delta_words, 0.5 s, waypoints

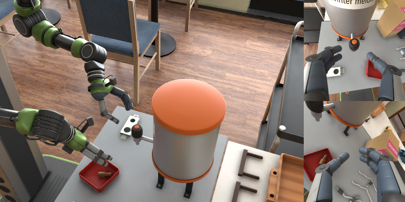R -152 867 627, 72 68 -12, 39 -54 -74, 24, tips 0 -21 146, 12 19 146, -12 20 147. L -105 845 809, 62 69 -37, -51 0 -86, 60, tips 0 39 145, 12 -38 146, -12 -38 146. Camera 1068, 0 70 72, 100 0 0

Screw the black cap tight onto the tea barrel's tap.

done
